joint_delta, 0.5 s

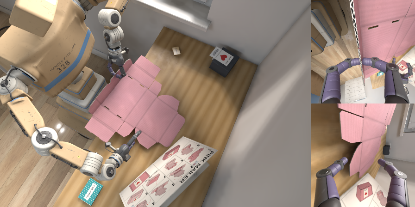R joints 95 30 -109 41 -37 65 56, 573 -202 75, 10 84 -53, 16 51 84, 76, tips 0 -48 146, 0 46 147. L joints 126 18 -98 117 -55 15 8, 349 21 134, 14 -39 -91, 97 -14 21, 0, tips 0 4 129, 0 -10 130. Torso joints 416. Base. Camera 755 -367 1152, -15 32 -93, 89 45 1

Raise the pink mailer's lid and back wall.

R427420588474524436534488t500506500i500491500 L500500500501500499500500t500493495i500512492 B500500500
